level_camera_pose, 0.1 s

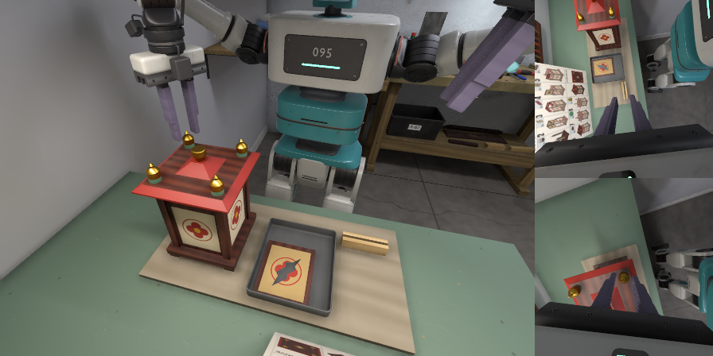R -184 267 508, 0 100 0, 66 0 76, 36. L 297 142 384, -30 95 8, 26 0 97, 28. Base. Camera 552, 0 62 78, 100 -1 0
R454567377500600500566500576036 L574536346470595508526500597028 B500500500

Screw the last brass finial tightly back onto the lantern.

R451559380500600500566500576060
